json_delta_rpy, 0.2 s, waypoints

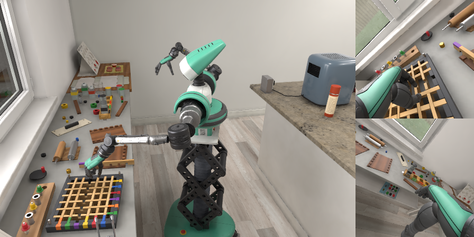R 319 -398 332, 1 1 -100, 98 17 1, 96, tips 15 -12 123, 21 106 124, 4 106 125, -13 107 122, -28 104 102. L 455 543 87, 0 1 -100, -91 -42 0, 9, tips 15 -30 125, 15 -64 126, 6 -43 74, -10 -40 66, -21 -39 59. Base. Camera -175 1567 962, 18 -88 -44, -98 -20 -1

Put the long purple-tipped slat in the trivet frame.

{"right": {"position": {"x": -0.4, "y": 0.4, "z": -0.5}, "rotation": {"roll": 0.0, "pitch": 0.1, "yaw": -0.2}}, "left": {"position": {"x": 5.4, "y": -33.0, "z": -0.2}, "rotation": {"roll": -0.5, "pitch": 0.1, "yaw": -16.7}, "thumb": {"thumb_x": -0.1, "thumb_y": -0.1, "thumb_z": 0.0}, "index": {"index_x": 0.5, "index_y": -1.0, "index_z": -0.4}, "middle": {"middle_x": -0.1, "middle_y": -0.1, "middle_z": 0.2}, "ring": {"ring_x": -0.1, "ring_y": 0.2, "ring_z": 0.0}, "little": {"little_x": 0.0, "little_y": 0.0, "little_z": -0.3}}, "base": {"forward": -0.2, "left": 0.0, "turn_left": 0.0}}
